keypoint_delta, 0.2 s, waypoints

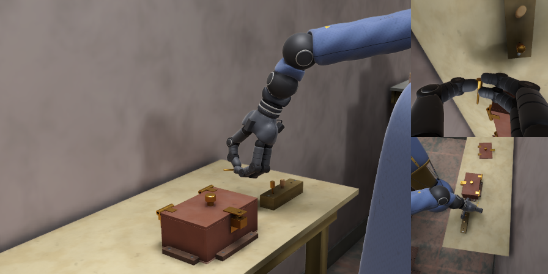R 78 464 1346, -42 90 10, 52 33 -79, 3, tips 0 -15 158, 15 12 160, -15 9 160. Base. Camera 562, -1 26 96, 100 2 0

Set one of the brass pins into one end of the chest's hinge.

R473510479516505509518504523t500511493i500489493m500493497 B500500500
